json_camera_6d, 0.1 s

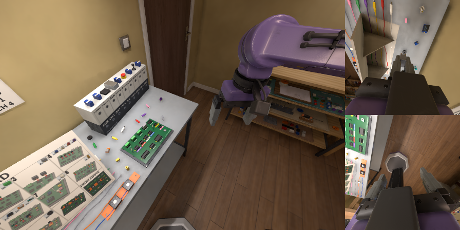R 171 13 399, 0 68 74, 100 -3 3, 94. L -691 250 391, 8 63 77, -81 -40 42, 14. Base. Camera 1544, 0 -68 -74
{"right": {"position": [0.171, 0.013, 0.399], "rotation": [-0.047, -0.737, 0.675, 0.999, -0.035, 0.031], "gripper": 0.094}, "left": {"position": [-0.691, 0.250, 0.391], "rotation": [-0.576, 0.661, -0.482, -0.814, -0.404, 0.418], "gripper": 0.014}, "base": [0.000, 0.000, 0.000]}

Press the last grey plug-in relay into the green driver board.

{"right": {"position": [0.171, 0.013, 0.399], "rotation": [-0.046, -0.737, 0.675, 0.999, -0.033, 0.032], "gripper": 0.094}, "left": {"position": [-0.649, 0.204, 0.401], "rotation": [-0.607, 0.644, -0.466, -0.793, -0.455, 0.405], "gripper": 0.000}, "base": [0.000, 0.000, 0.000]}
